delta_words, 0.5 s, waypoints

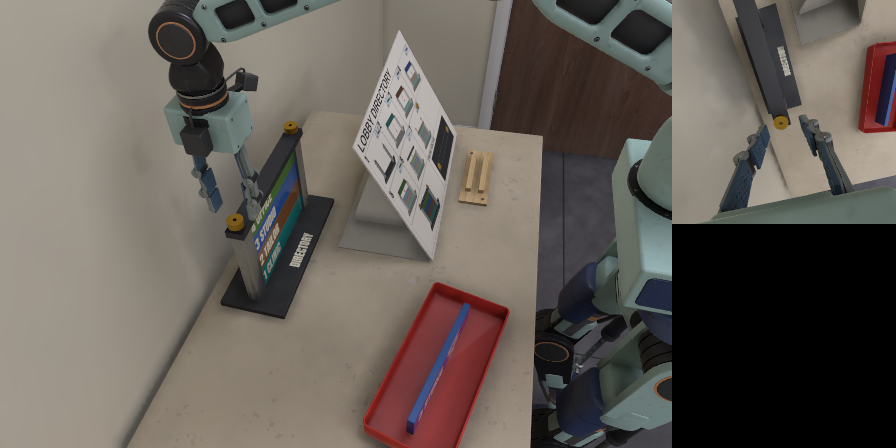R -196 550 585, -1 100 0, 95 1 -31, 54. Base. Camera 812, -5 72 69, 100 7 0

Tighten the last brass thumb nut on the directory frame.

R right 43 up 34 near 13 ccw 43 open 42
